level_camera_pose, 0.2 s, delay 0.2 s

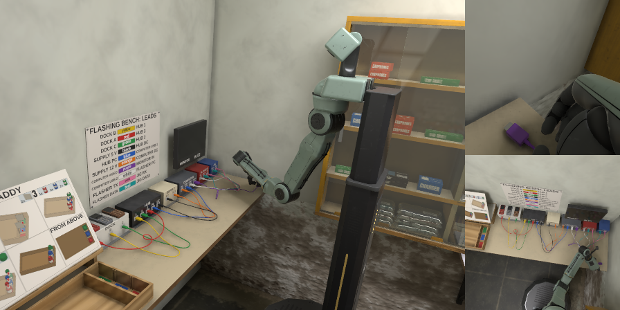R 205 791 1872, -2 90 44, 100 0 4, 7, tips 22 37 128, 24 75 130, 8 52 89, -14 48 80. Base. Camera 817, 2 31 95, 100 -7 0
R551698718498590544600500504007t500500500i500500500m500500500r500500500 B500500500

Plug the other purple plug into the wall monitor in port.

R553703722510588547598500479006i500499500m500501500
